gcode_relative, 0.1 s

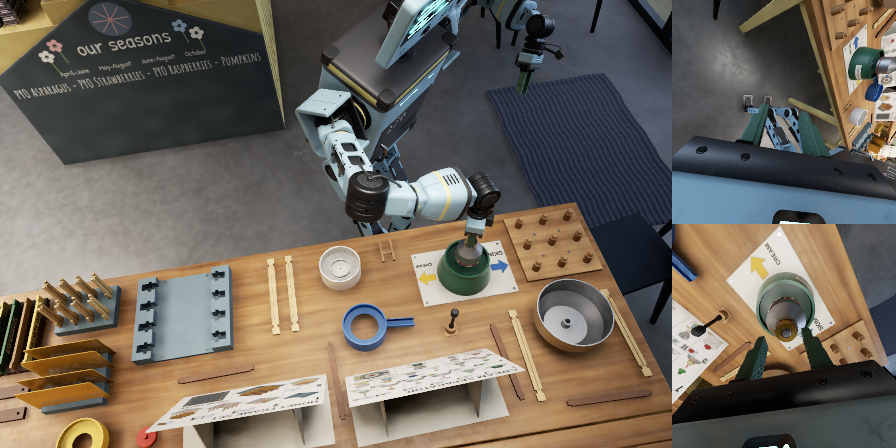R 483 -202 218, 1 0 -100, -42 91 -1, 48. L 301 406 217, 17 -54 -83, -3 -84 54, 42. Base. Camera 773 -984 1469, -41 38 -83, 76 64 -8

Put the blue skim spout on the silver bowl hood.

T1 G91 G1 X-3.0 Y-17.2 Z-0.5 A0.0 B-0.1 C2.1 S45.3
